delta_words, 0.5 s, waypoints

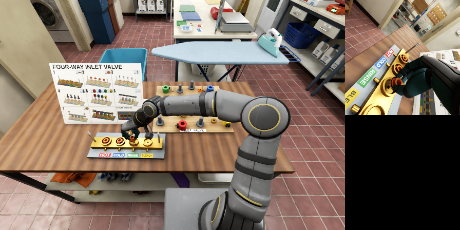R -173 540 340, -4 100 0, -100 -4 8, 13, tips 12 26 104, 20 51 105, 5 51 105. Base. Camera 1480, 0 76 65, 100 0 0

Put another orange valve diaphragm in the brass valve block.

R right 1 down 21 near 1 tipleft 1 close 13t501508498i499496499m500496499 B500500500
